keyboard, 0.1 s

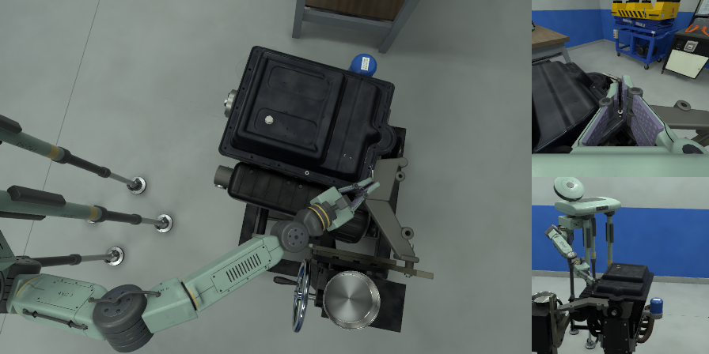R 249 867 126, 81 29 50, 52 0 -85, 4. Camera 1885, 0 99 17, 100 0 0

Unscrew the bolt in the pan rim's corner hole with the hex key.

> s1 q4 x4
